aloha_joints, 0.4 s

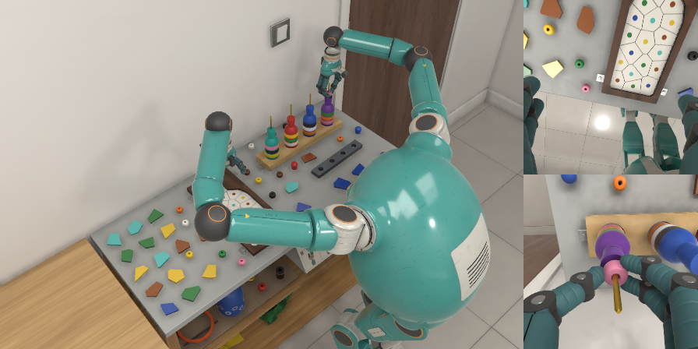R joints 97 82 -65 81 98 -94 -59, 554 -404 175, 1 2 -100, 15 99 2, 12, tips 0 -13 145, 12 17 146, -12 16 146. L joints 116 78 -70 105 -72 99 -35, 476 240 252, 0 0 -100, 0 -100 0, 126, tips 0 75 145, 12 -74 147, -12 -74 147. Torso joints 414. Base. Camera -371 991 1434, 48 -51 -71, -76 -65 -4
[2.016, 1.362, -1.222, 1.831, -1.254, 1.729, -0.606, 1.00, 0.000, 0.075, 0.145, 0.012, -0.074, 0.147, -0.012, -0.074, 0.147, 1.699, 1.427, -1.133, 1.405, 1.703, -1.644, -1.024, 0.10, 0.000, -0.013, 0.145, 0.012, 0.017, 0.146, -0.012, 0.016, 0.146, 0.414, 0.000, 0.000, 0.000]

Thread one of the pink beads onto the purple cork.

[2.016, 1.361, -1.222, 1.831, -1.254, 1.729, -0.606, 1.00, 0.000, 0.075, 0.145, 0.012, -0.074, 0.147, -0.012, -0.074, 0.147, 1.691, 1.428, -1.133, 1.408, 1.702, -1.635, -1.023, 0.00, 0.000, -0.007, 0.143, 0.012, 0.013, 0.144, -0.012, 0.010, 0.144, 0.414, 0.000, 0.000, 0.000]
